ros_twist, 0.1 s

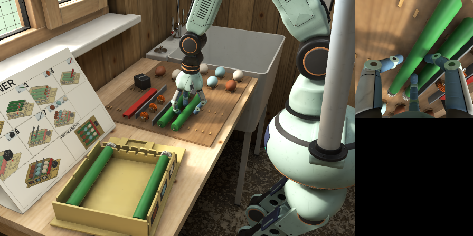R 368 14 33, 7 0 -100, 100 -1 7, 53, tips 0 -34 146, 30 17 147, -29 18 147. Base. Camera -12 955 650, 34 -77 -55, -91 -41 0

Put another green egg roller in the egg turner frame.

twist: {linear: {x: 0.000, y: 0.000, z: 0.000}, angular: {x: 0.00, y: 0.00, z: 0.00}}
gripper: {position: 0.045}
thumb: {thumb_x: 0.000, thumb_y: 0.000, thumb_z: 0.000}
index: {index_x: 0.000, index_y: 0.000, index_z: 0.000}
middle: {middle_x: 0.000, middle_y: 0.000, middle_z: 0.000}
cmd_vel: {linear: {x: 0.000, y: 0.000}, angular: {z: 0.00}}
